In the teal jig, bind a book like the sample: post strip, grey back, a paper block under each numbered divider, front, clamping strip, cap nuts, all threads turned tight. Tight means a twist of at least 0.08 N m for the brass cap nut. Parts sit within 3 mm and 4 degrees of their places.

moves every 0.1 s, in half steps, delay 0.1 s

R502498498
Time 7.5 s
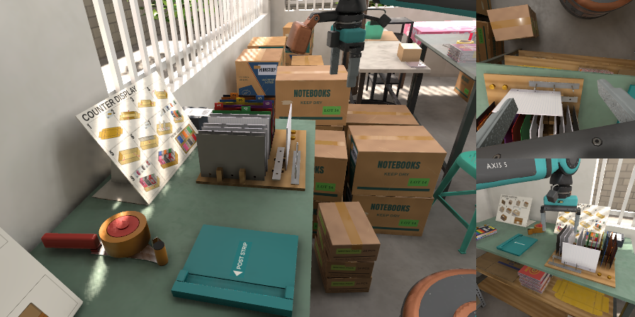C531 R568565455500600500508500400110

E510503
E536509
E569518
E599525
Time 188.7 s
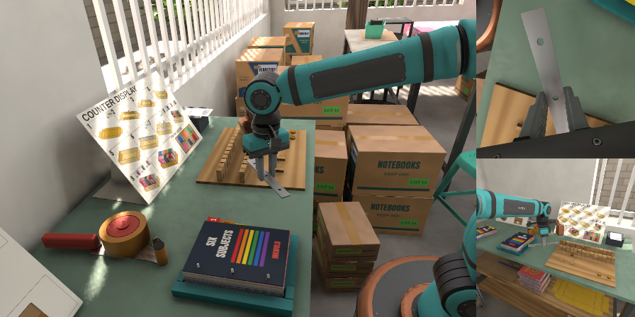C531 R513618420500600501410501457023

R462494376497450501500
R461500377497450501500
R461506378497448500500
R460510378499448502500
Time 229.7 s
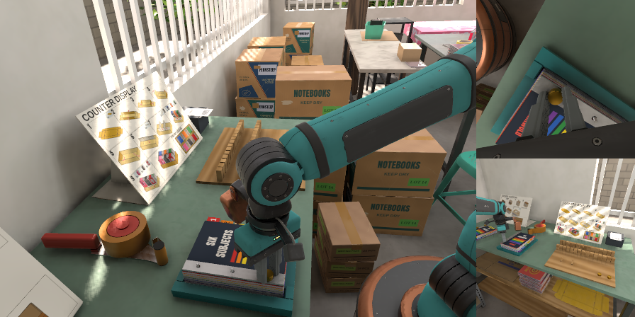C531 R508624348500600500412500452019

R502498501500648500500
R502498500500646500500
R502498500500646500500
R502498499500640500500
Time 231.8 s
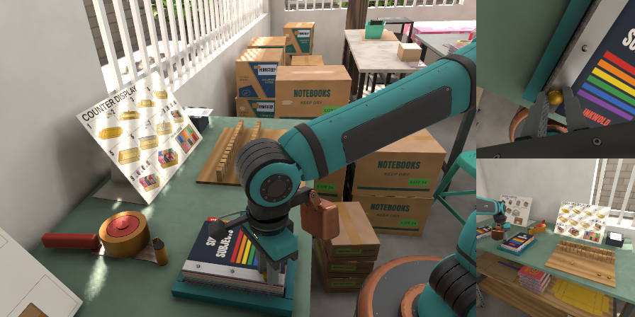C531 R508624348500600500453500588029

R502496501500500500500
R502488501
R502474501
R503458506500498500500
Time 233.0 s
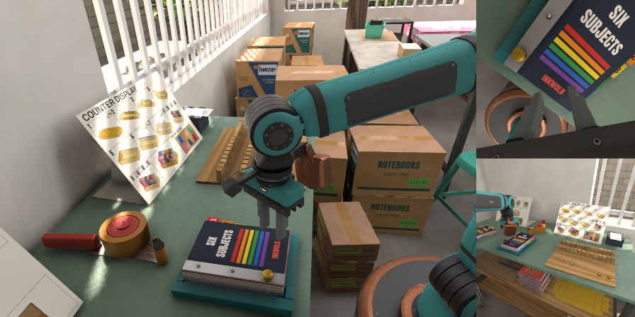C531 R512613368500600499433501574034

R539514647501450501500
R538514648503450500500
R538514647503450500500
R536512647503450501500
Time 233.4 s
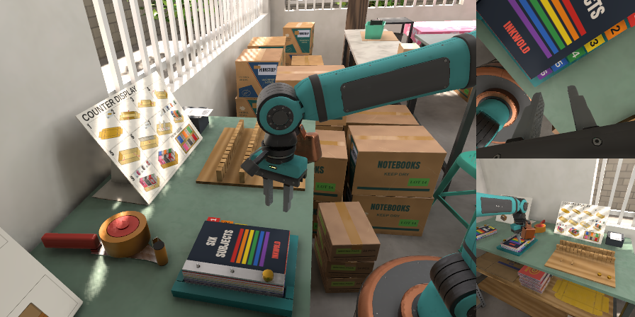C531 R518615391500600499415501553034

R539512646503450501500
R538514646503450501500
R539514646502450499500
R537514648502450499500
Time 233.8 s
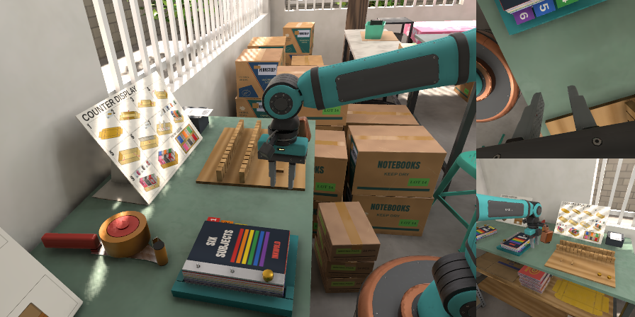C531 R523617413500600499404500529034

R536514648502450499500
R536514648502450500500
R538514647502448500500
R538514648502448500500
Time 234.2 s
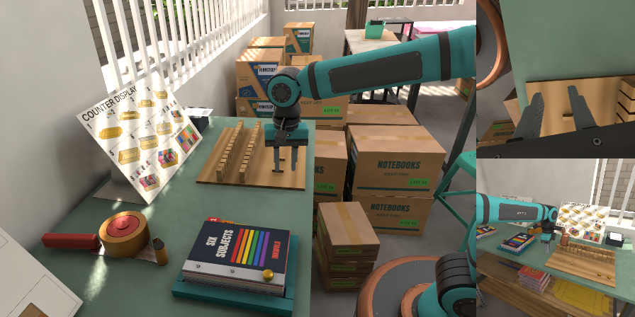C531 R529620439500600499400500499034

R538514647502448500500
R537514648502450500500
R537514648502450500500
R539514646502450500500
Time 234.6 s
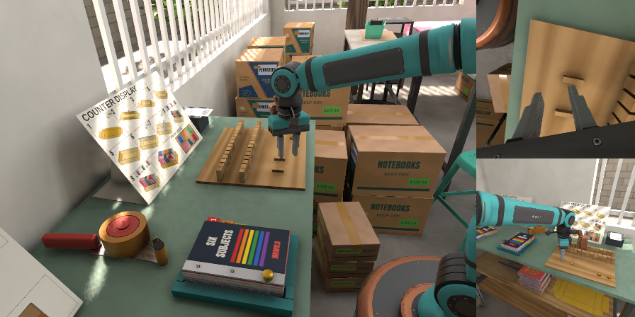C531 R534622458500600499403500475034

R538514647502450501500
R537512646502450501500
R537514646502450501500
R536512644502450501500
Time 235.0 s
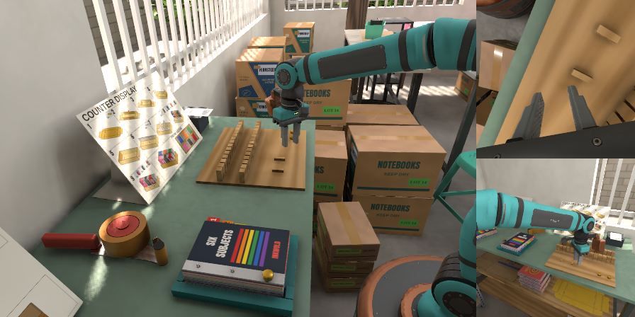C531 R540624481500600499413500450034

R535512637503452499500
R532510624503458500500
R528508604503464500500
R523506576501474501500
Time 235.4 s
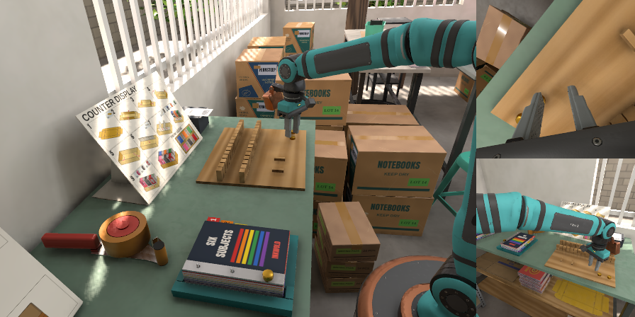C531 R544626502500600500428500430034

R515502544
R506500519500492500500
hold
hold
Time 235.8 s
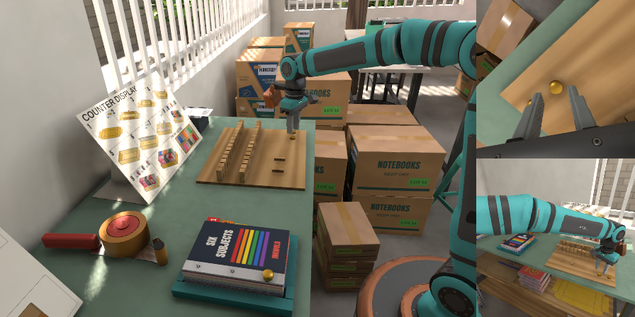C531 R546627509500600500435500424034

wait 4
R502496496
hold
hold
hold
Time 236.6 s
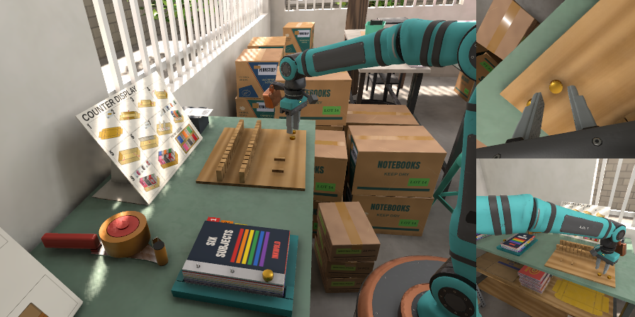C531 R546627509500600500435500424034

hold
R502508499
R502520499
R502530499
R502534499
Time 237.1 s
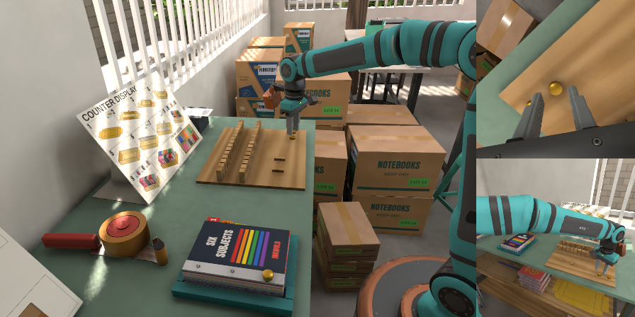C531 R546629509500600500435500424034

R502532499
R502528499
R502518499
hold
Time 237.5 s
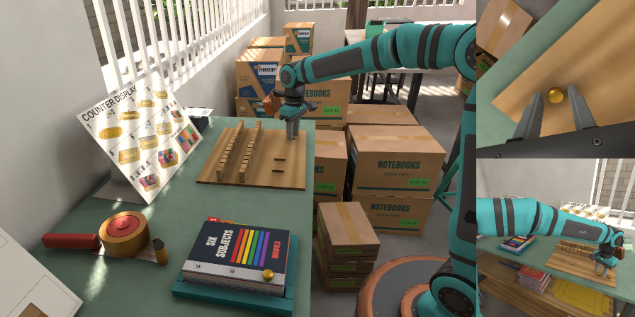C531 R546634509500600500435500424034

hold
R502498499500500500480
hold
hold
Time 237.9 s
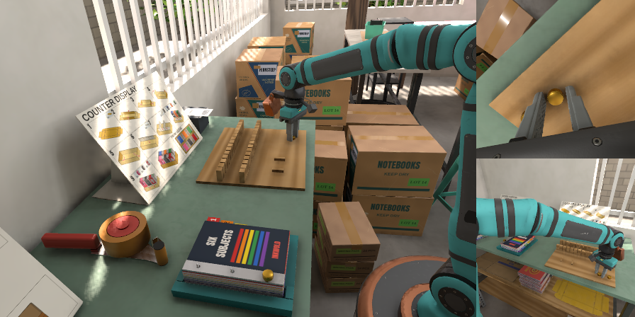C531 R546635509500600500435500424019

hold
R502496496
R498488488501496502500
R493480477501492502500
R481472456501484502500
R470470432500476500500
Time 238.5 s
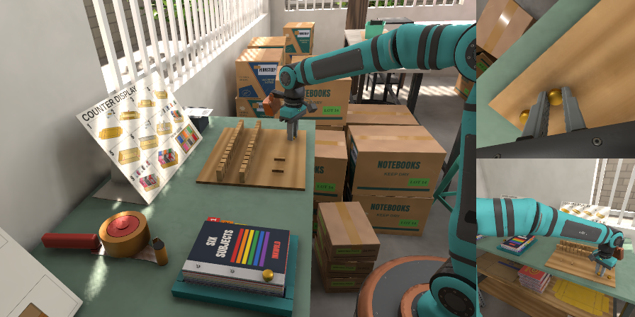C531 R546634508500600500436500423019

R457472404500464500500
R447476382500456500500
R440480367500452500500
R437484361500450500500
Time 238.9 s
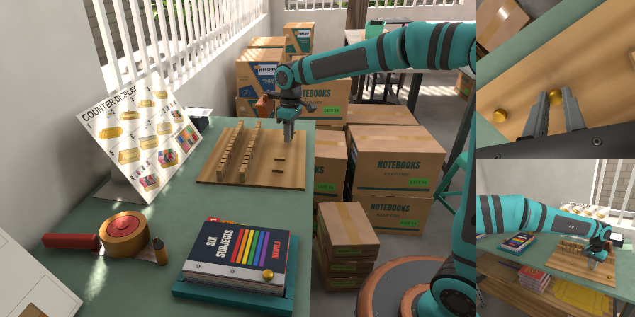C531 R540630496500600500450500414019

R436484358498448501500
R436484357498448501500
R437484357498446501500
R436484357498448500500
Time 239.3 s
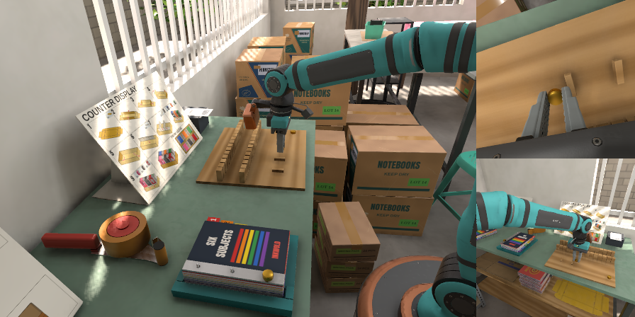C531 R530628475500600501475501403019

R435484357498448500500
R434484358498448502500
R434486358498446502500
R436484356498446502500
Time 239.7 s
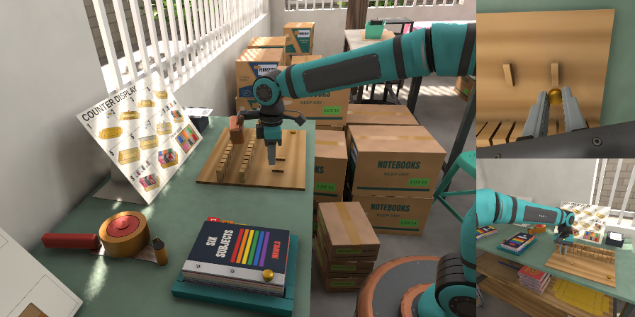C531 R520626453500600501503501400019

R436484357498448500500
R436484357498448500500
R435484356498448500500
R435484357499446502500
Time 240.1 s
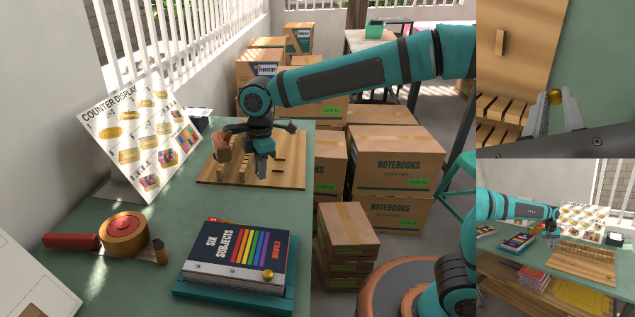C531 R510624431500600501531500405019

R435484357499446502500
R435484356499448502500
R434486356497448501500
R433486357497448501500
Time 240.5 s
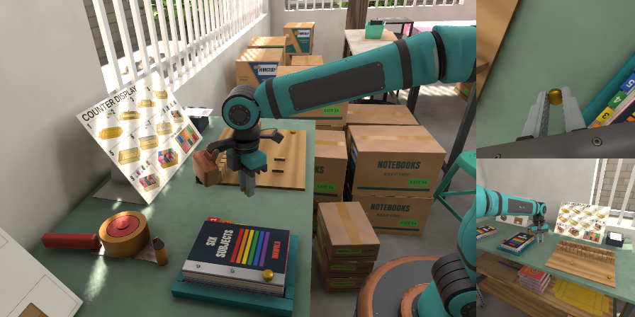C531 R498622407500600501559501420019

R435484357497448500500
R436484357499446501500
R436484357500446500500
R434484357500448500500
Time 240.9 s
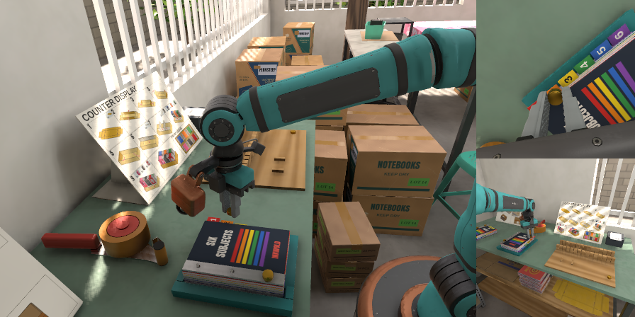C531 R489620388500600500577500436019

R435486362497450500500
R439486371497452499500
R448488387498458501500
R460490408498466501500
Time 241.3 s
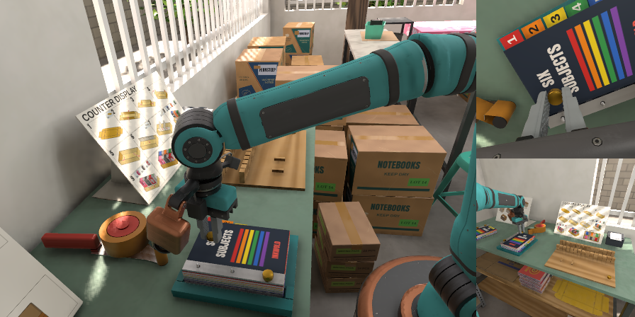C531 R479618367500600500592500460019

R473492439498478501500
hold
hold
R499498496500498500500
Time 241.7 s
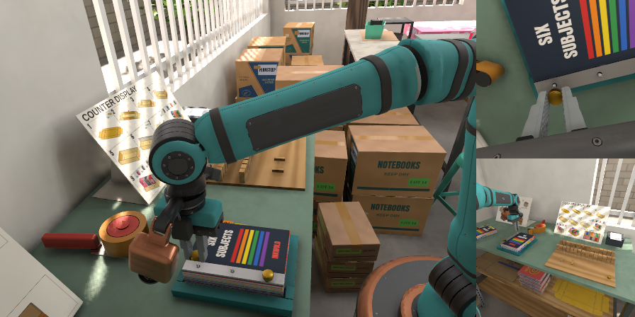C531 R474617355500600500597500474019

hold
hold
hold
hold
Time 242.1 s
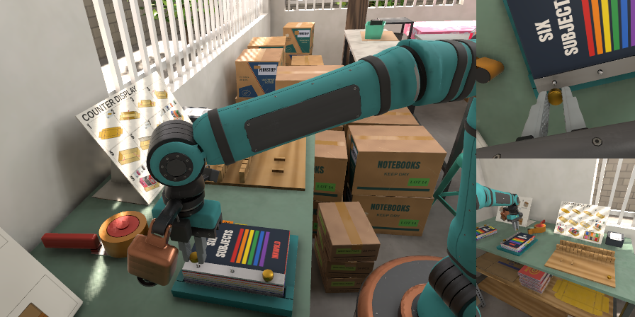C531 R473617354500600500597500475019

R503498503
hold
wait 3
R501504504
R502512506
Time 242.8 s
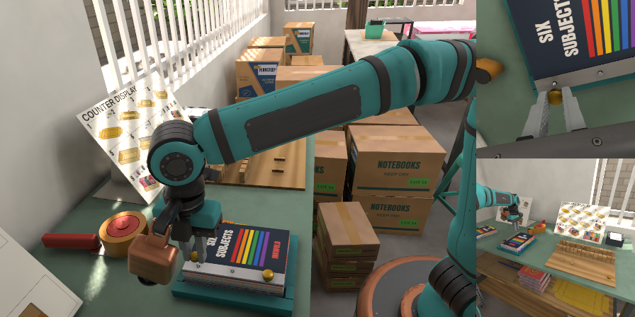C531 R474617355500600500597500475019

R502520508
R503524505
R503522505
R503520503
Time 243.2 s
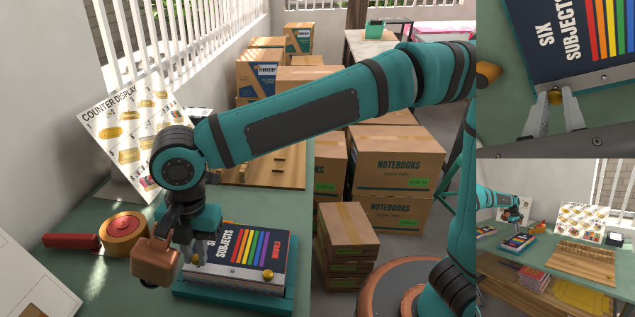C531 R474620356500600500597500475019

R503516503
R502512501
hold
R502502499501508502500
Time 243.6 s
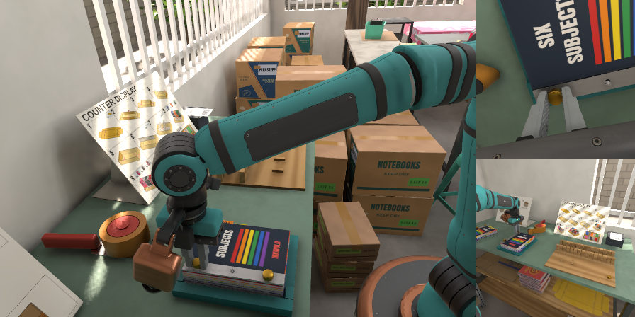C531 R474623356500600500597500475019

R502498499500546500500
R502498501500590500500
R503498501500624500500
R503498501501642502500
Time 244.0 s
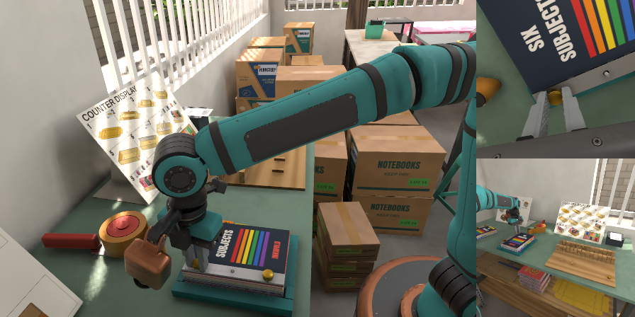C531 R474623356500600500587500450019

R501498502501648502500
R501498501500650500500
R502498501500650500500
R502498501500650500500
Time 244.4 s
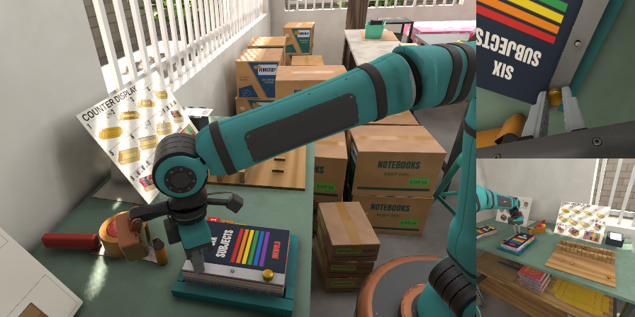C531 R474623356500600500526500403019

R502498500502652500500
R502498500502652500500
R502498500502652500500
R503498501500650500500
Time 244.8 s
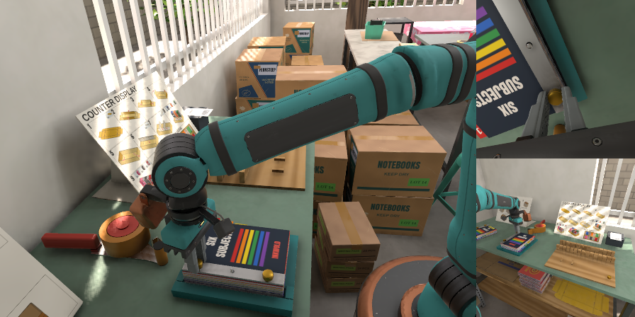C531 R474623356500600500448500415019

R503498500500650500500
R503498500500650500500
R502498501500652500500
R502498501500652500500
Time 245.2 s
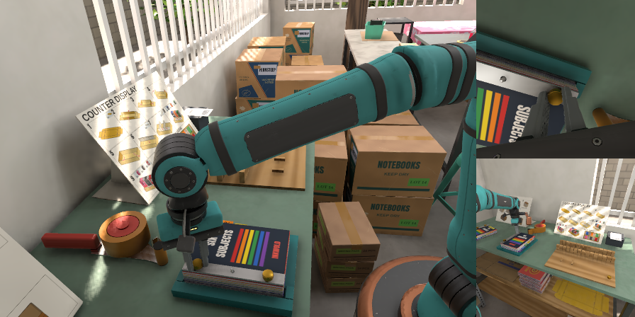C531 R474623356500600500402500478019

R502498500500652500500
R502498500500652500500
R502498499500650500500
R502498499500644500500
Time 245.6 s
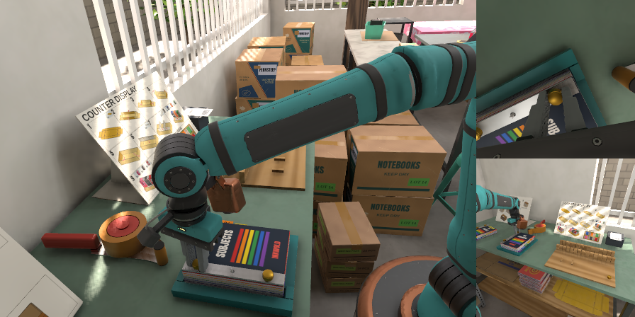C531 R474623356500600500417500556019

R500498500500606500500
R502498501500562500500
hold
hold
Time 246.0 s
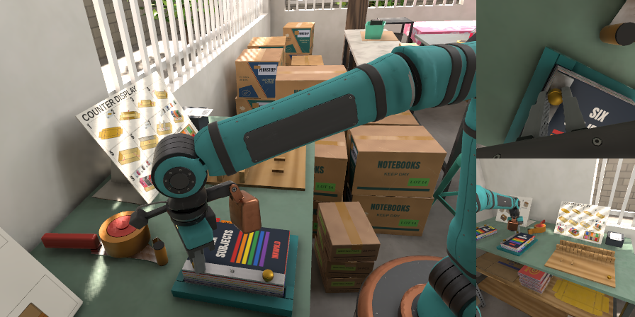C531 R474623356501600500459500591019

hold
hold
R502498501500502500510
hold
hold
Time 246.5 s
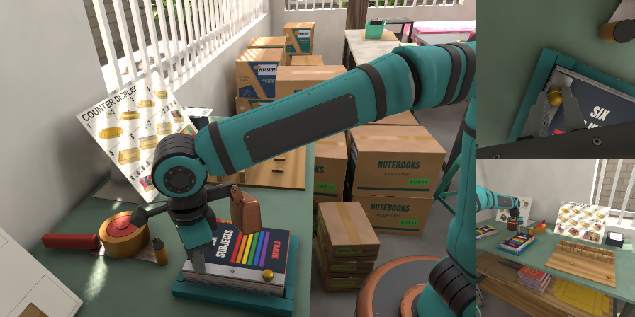C531 R474624356500600500461500592023

hold
R502498501500494500500
R502498501500456500500
R500498500500414500500
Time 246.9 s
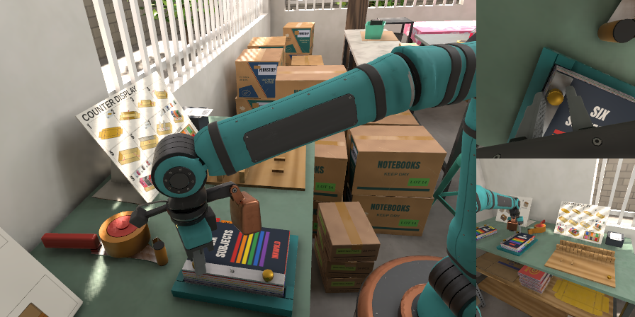C531 R474624356501600500460500592029

R500496500500380500500
R501496498500364500500
R503496500500358500500
R503498500500354500500
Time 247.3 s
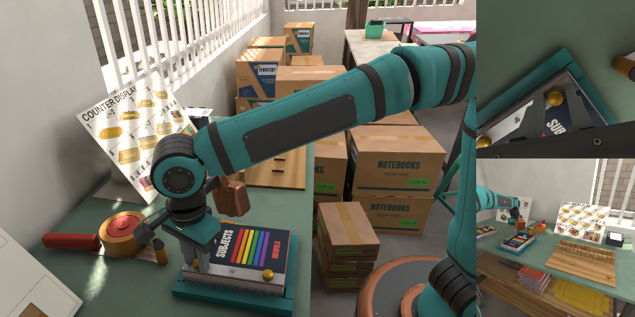C531 R474624356501600500415500552029

R503498501500354500500
R502498499500354500500
R502498500500354500500
R502498500500354502500
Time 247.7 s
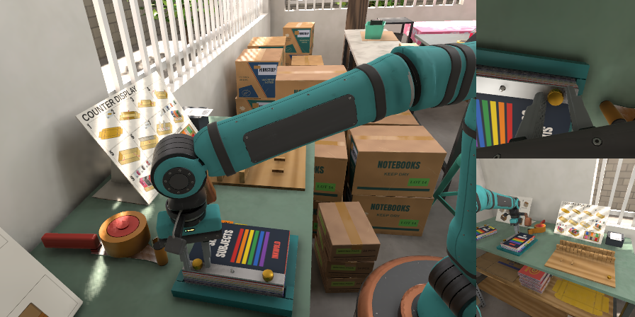C531 R474624356501600501403501477029

R502498501499354502500
R502496501499354502500
R502496501500354500500
R501498502500354500500
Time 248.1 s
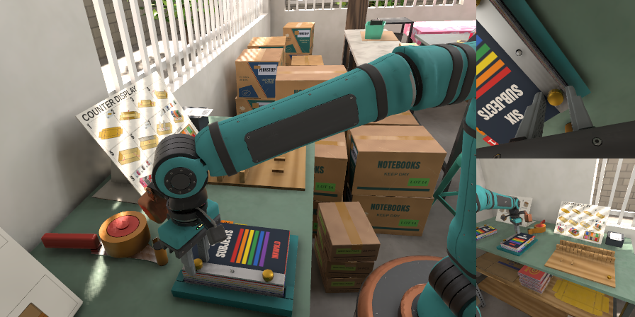C531 R474624356500600501447500415029

R503498501500354500500
R502498499500356500500
R502498500500356500500
R502498500500354500500
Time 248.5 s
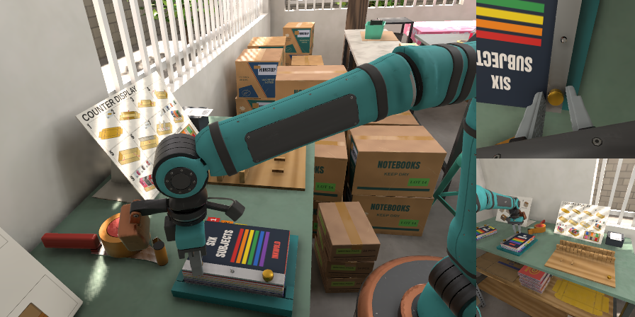C531 R474624356500600501522501402029

R502498501500354500500
R502498501500354500500
R502498501498354499500
R501498502499354498500
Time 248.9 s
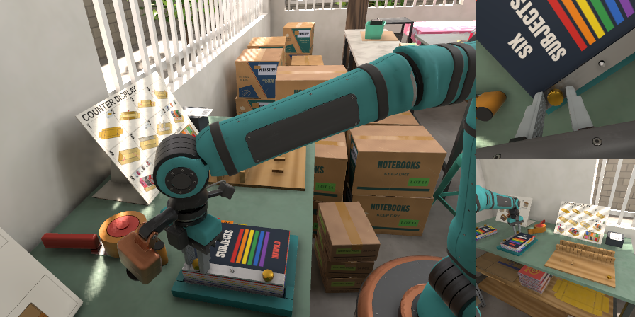C531 R474624356499600500584501446029

R503498501499354498500
R502496499500354500500
R502496500500354500500
R502496500500356500500
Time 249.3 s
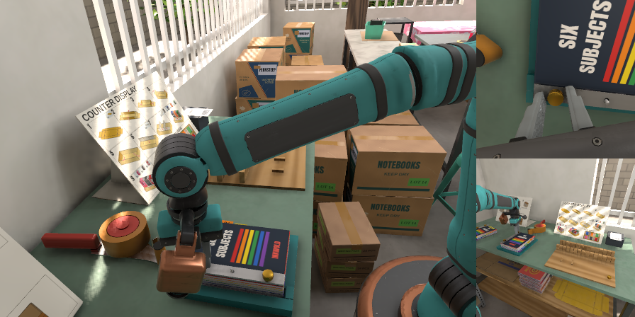C531 R474624356500600500598500522029

R502498501500356500500
R502498501500362500500
R502498501500398500500
R500498500502440499500
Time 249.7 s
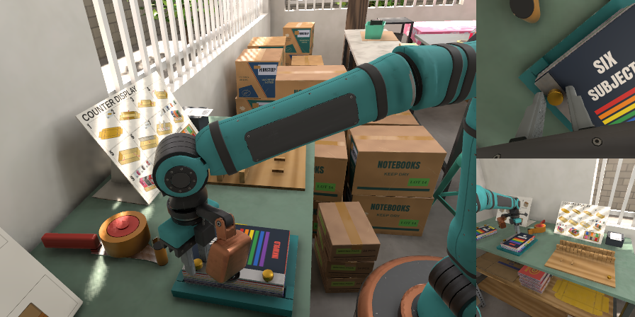C531 R474624356500600500556501583029

hold
R502498499
R502498499500498500500
hold
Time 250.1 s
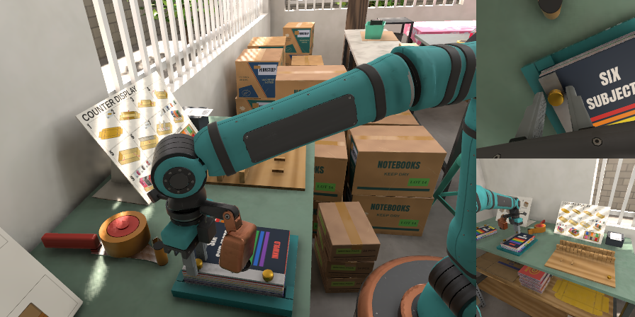C531 R474624356500600500540500592029

hold
R503494501
R503492501501500502484
hold
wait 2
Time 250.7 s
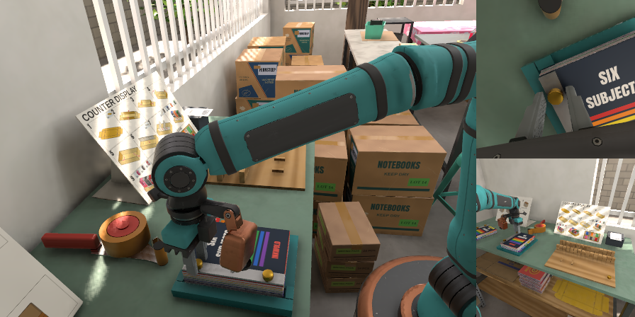C531 R474623356500600500540500592029

hold
hold
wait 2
R502498499498502501500
R502498499498516501500
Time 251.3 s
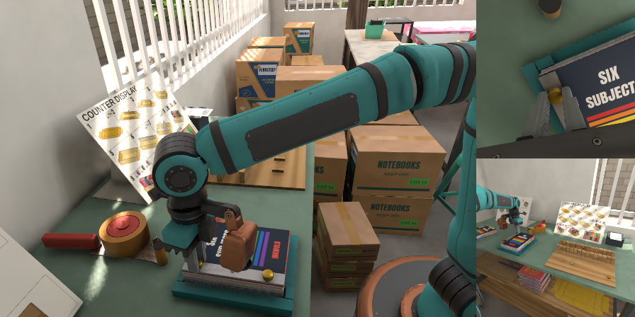C531 R474623356500600500540500592019

R502500499498536501500
R502500499500574500500
R503500501500608500500
R503500501498634501500
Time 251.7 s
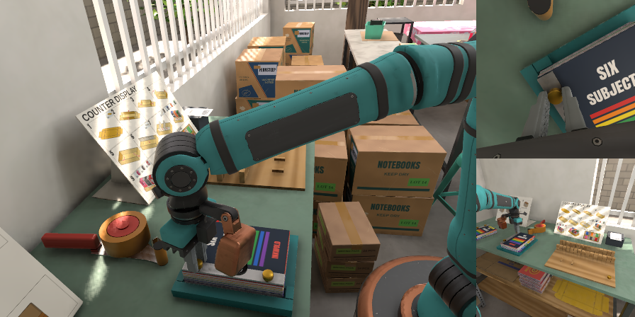C531 R474623356500600500560500580019

R501500501499646501500
R502500501497650500500
R502500501498652499500
R502498501498654499500
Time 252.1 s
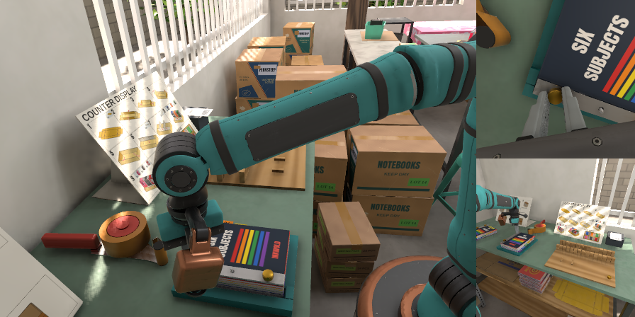C531 R474623356500600500597500526019

R502498500500654500500
R502498500500654502500
R502498499501652502500
R503498501501652502500
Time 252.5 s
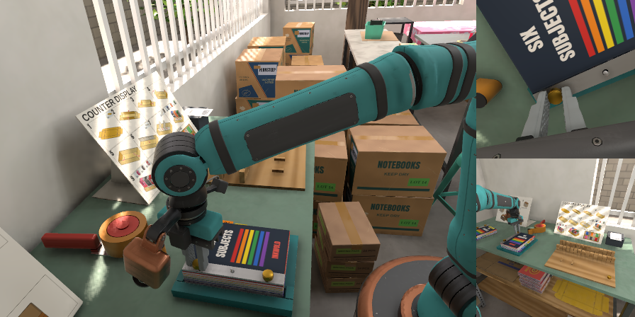C531 R474623356500600500585500447019

R503498500500652500500
R502498501500654500500
R502498501500654500500
R502498500500654500500
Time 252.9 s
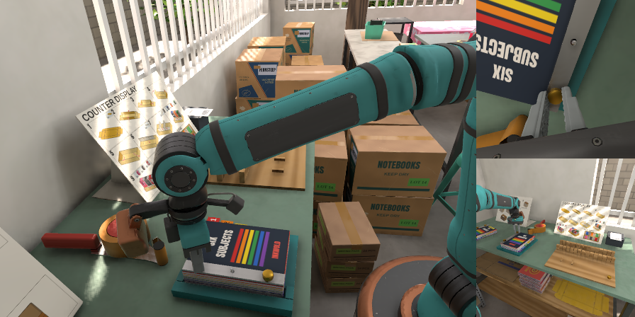C531 R474623356500600500519500402019

R502498500500652500500
R502498500500652500500
R502498499500652500500
R503498500500654500500
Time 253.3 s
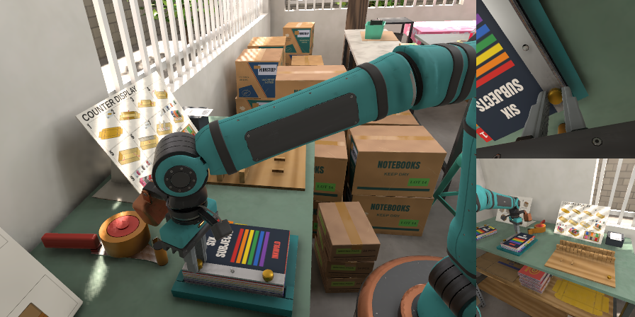C531 R474623356500600500441500419019

R503498500500654500500
R502498501500654500500
R502498501500652500500
R502498500500652500500
